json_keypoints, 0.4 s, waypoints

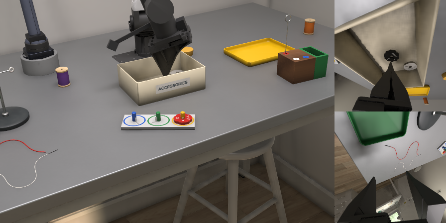R 339 -344 115, 40 40 -83, -19 92 35, 75. L 301 229 41, 16 29 -94, -84 54 2, 0. Camera 1210 -256 486, -78 42 -47, 49 87 -4
{"right": {"points": [291.5, -391.5, 214.1, 348.3, -387.1, 98.3, 330.2, -300.0, 131.7]}, "left": {"points": [281.8, 194.5, 154.5, 292.9, 234.4, 41.4, 309.7, 223.5, 41.0]}}

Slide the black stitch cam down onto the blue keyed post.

{"right": {"points": [291.5, -391.5, 214.1, 348.3, -387.0, 98.3, 330.2, -300.0, 131.7]}, "left": {"points": [281.1, 195.3, 150.1, 273.6, 246.3, 37.4, 326.4, 213.6, 36.2]}}
